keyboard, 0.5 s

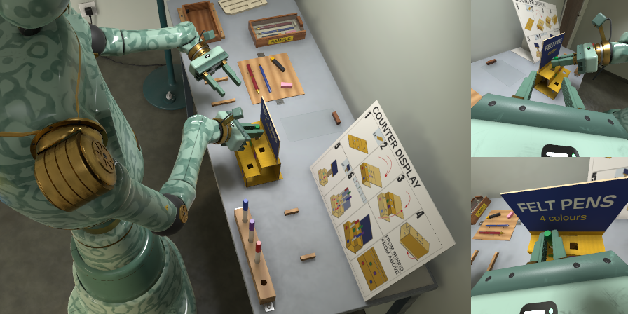R 61 1142 879, 75 51 42, 49 0 -87, 12. L -17 1100 1006, 63 25 -73, -76 1 -65, 50. Base. Camera 1268, 0 82 57, 100 0 0

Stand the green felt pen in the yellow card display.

R> a9 r11 s5 z15
